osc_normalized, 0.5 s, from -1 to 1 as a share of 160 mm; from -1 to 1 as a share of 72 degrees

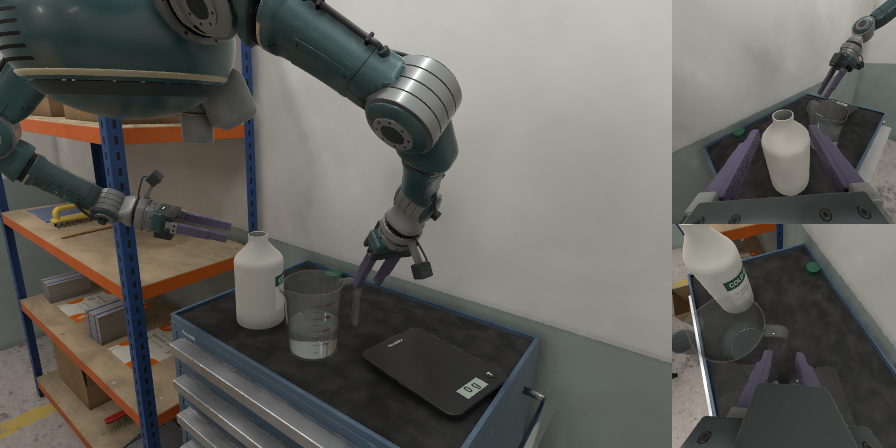R 321 -198 154, 24 52 -82, 89 -46 -4, 33. L 213 106 214, 72 -65 -26, -67 -74 -1, 71. Camera -296 -614 482, 75 60 -28, 63 -77 2

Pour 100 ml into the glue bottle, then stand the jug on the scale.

[0.121, 0.242, -0.363, 0.003, 0.001, 0.012, 0.16, 0.283, -0.254, -0.101, 0.000, 0.000, 0.000, -0.55]
